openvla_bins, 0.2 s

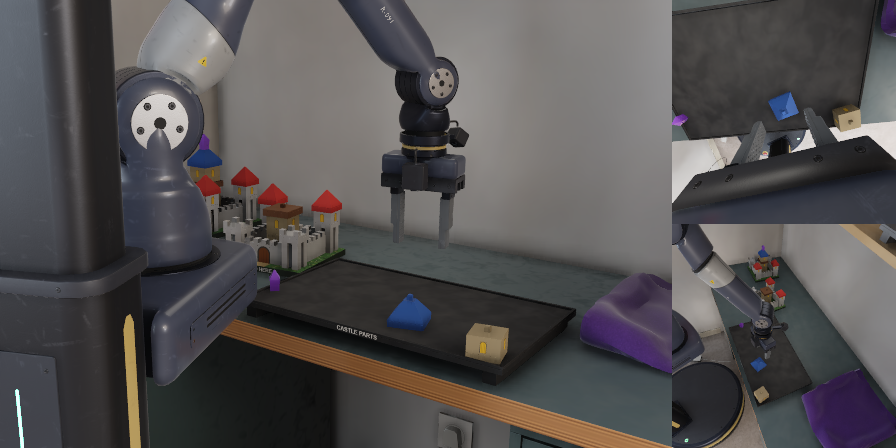R 123 18 1188, -1 97 25, 91 11 -41, 58. Base. Camera 1202, 1 -97 -25

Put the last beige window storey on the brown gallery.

147 139 97 128 126 127 135 128 128 128
